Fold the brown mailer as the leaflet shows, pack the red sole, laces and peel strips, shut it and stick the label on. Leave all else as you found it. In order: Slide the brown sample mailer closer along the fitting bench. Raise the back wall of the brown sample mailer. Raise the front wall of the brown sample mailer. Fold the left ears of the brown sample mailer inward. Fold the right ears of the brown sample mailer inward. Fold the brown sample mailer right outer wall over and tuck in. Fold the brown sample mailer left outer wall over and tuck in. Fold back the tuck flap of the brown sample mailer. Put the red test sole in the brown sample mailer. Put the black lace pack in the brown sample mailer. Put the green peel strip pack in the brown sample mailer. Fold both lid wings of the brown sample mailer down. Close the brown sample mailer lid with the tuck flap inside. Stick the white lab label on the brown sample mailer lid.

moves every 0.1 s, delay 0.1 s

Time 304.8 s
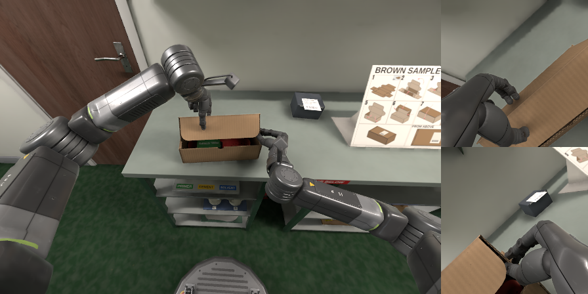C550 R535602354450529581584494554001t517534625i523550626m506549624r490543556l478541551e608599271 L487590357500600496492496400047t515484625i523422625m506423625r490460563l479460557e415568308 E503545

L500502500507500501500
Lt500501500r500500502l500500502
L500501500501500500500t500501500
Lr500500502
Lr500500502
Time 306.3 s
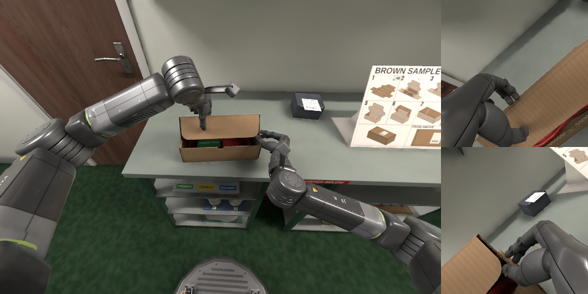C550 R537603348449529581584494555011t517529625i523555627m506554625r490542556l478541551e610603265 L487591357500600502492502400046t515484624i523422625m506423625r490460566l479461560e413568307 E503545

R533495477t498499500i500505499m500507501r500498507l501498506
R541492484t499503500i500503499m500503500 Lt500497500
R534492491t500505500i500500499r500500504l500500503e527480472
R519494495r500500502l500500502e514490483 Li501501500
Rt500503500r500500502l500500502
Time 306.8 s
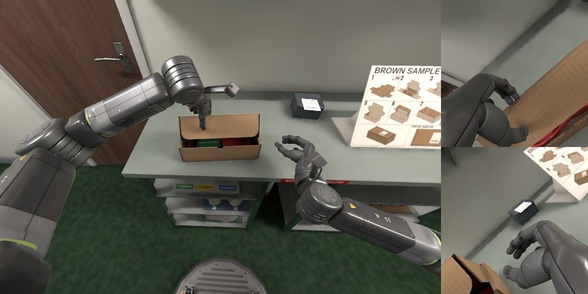C549 R552600341449529581584494555016t515530625i523561626m506562625r490541564l478540558e623595252 L487591357500600502492502400046t515483624i523422625m506423625r490460566l479461560e413568307 E503545

hold
Rr500500502 Lt500498500
hold
hold
R499500501
Li499502499
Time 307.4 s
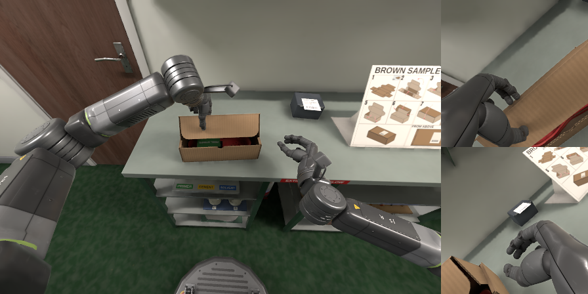C550 R552600341449529581584494555015t515532625i523561626m506562625r490541566l478539559e623595252 L487590357500600502492502400046t515483624i524422625m506423625r490460566l479461560e413568307 E503545

hold
R500500500 Li499502500
hold
Lt500498500
R499499499 L499500500501500500500t500499500i501500500m500502500
L498501500504500500500t501493500i500503500m500503500r500500499l500500499
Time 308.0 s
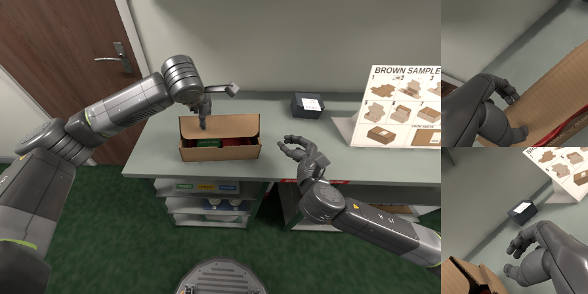C550 R552601341449529581584494555015t515532625i523561626m506562625r490541566l478539559e623595252 L487590357500600503492503400045t515484624i524423625m506424625r490460566l479461560e413568307 E503545

L498503499508499501500t501492499r500500497l500500498
L498507496513499501500l500500497
L499511492516500501500t500494499r500500497
L499515489517500501500t500496500i500503500r500500497l500500498
L499516488517500501500t500498500m500501499l500500498
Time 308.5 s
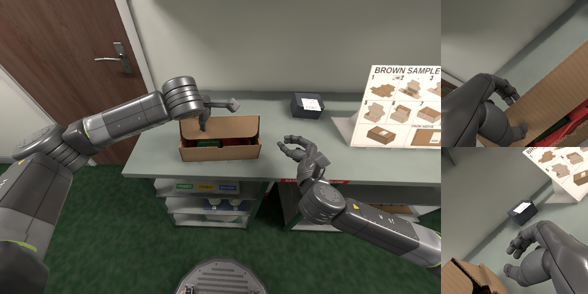C549 R552600341449529581584494555015t515532625i523561626m506562625r490541566l478539559e623595252 L487594355498597526492526404039t515479624i524424626m506426625r490460562l479460556e410572305 E503545

L499516489516500501500i500502500r500500497l500500498
L499517490516500501500t500499500i500501500m500499500r500499498l500499498
L499517491517500501500t499501500
L499517492516500501500i500500499m500498501r500499500l501500500e497514493
L499512495510500501500t499502500r500500502l500500502
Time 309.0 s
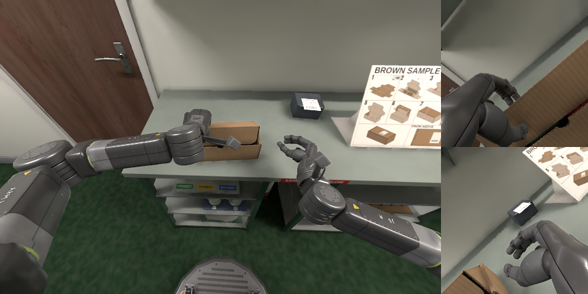C549 R552600341449529581584494555015t515532625i523561626m506562625r490541566l478539559e623595252 L487600352497587549492548413042t515481624i524423626m506425625r490459560l479460554e407580301 E503545

Lt500499500i500502500l500501502
L499503501501500500500t500495500i499505500m500502500r499500501l500500501
L499502501m500503499r499499499l500500499
Lt500493499
hold
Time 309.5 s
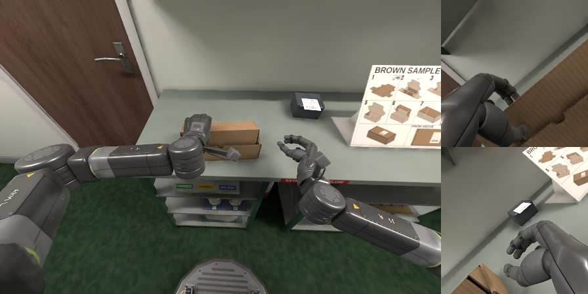C550 R552600341449529581584494555015t515532625i523561626m506562625r490541566l478539559e623595252 L487600351497585552492552415043t515482624i523423625m506425625r490459561l478460555e407580301 E503545

Lr500500499
hold
Rt499499500i500502500 Lr500500499l501500499
Rt499491501i500512502m499495496
Rt499476502i498527502m499482478
Rt500466501i497536500m499483463
Rt501466498i494531497m501490459
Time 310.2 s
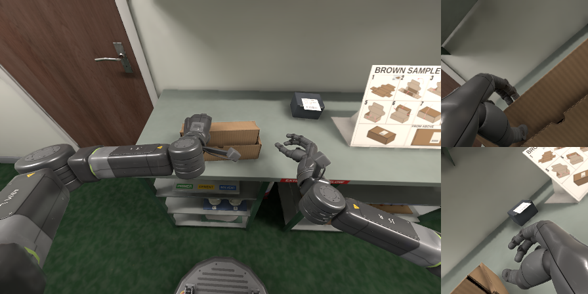C550 R552600341449529581584494555040t514511627i522587628m505545604r490541566l478539559e623595252 L487601351497585552492552415042t515481624i523423625m506425625r490459560l479460554e407580301 E503545

Rt501477496i494519496m501497474
Ri495508497m501499488
Rm500500494
Rm500501496
Rt500499500 Lt501494500
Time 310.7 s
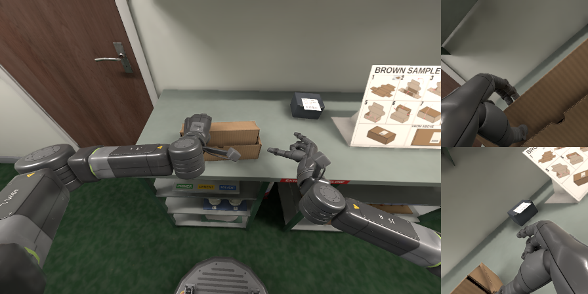C550 R552600341449529581584494555071t515488623i515606624m506544575r490541566l478539559e623595252 L487601351497585552492552415042t515481624i523423625m506425625r490459560l479460554e407580301 E503545

Lr500499499
hold
Ll500499499
Lr500500499
Lt500495500i500503500
Lt500496500
Rt500502500i500496501
R505500506500500495500t500507502i500489502 L499503497498500500500t500498500i500501500m500501500
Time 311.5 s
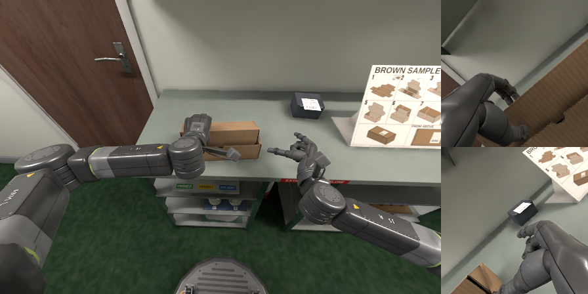C550 R552600341449529581584494555071t515488623i515605624m506544575r490541566l478539559e623595252 L487600351497585552492552415042t515481625i524423625m506425625r490458558l478459553e407580301 E503545

R514501515501500488500t500513501i500484501 L500506492494500500500t500500499i499500500m500499500
R521502522501500482500t500514501i500486501 L501507488491501500500t500501500i500499500
R523502524502500480500i500488500 L501506488489501500500t500501500i500500499m500500499
R523502523502500479500i500488500 L500504490486501500500t500502500i500499500m500499500
R522502523502499479500t500503498i500489500 L500503493484500500500t500504500i500498500m500498500
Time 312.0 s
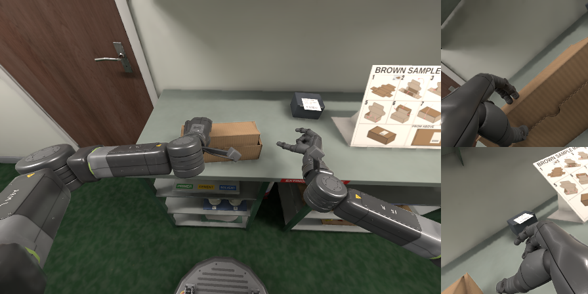C550 R561602351458540582579471554044t515504625i515583626m506544575r490541566l478539559e625591253 L487603346498591540491540409048t515483625i524419625m506421625r490458558l478459553e407580301 E503545

R522503524501500479500t500507500i500488500e504488506 L500503495482500499500t500509499i500492500m500492500r500501503l500500502
R523503524501500480500t500511500i500488500 L500503496482500499500t500514500i500486500m500486500r500502503l500500503
R523503523502500480500t500511500i500495500 L502497496483503499500i500486499m500485500r500503504l500502505
R522503523502500480500t500510500i500495500 L505487495486506500500i500489499m500488500r500502503
R522503524502500480500t499510500 L511480490488507500500m500495500r500500502l501501503e509484510
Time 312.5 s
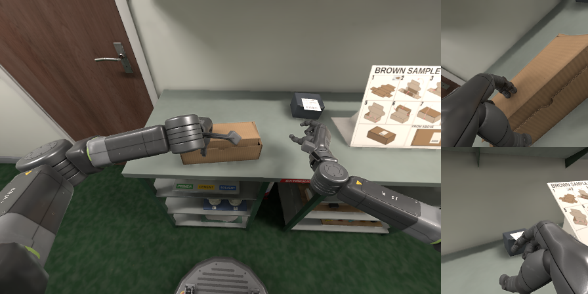C550 R573605362473549583564445553026t515516625i516570626m506544574r490541566l478539559e626587255 L488602344499599515489514402079t515497625i524403625m506404625r490461563l478461557e409577303 E503545

R522502524501500480500t500507500i500499500 L516481485489504500500i500503501m500503501r500500502e516485512
R522503523501500480500t500503499i500494499m500500499r500500499 L515488485492502500500i500506501m500506501l501500501
R522502522502500480500t500502500i499499500m500500499r500499500 Li500506501r500500502l500500501
R522503522502500479500i500498500m500499500 L501498496499500500500r500499501
R521503523502500479500t500506499i500496499m500500499r500500499l501500499 Li500502500r500499501
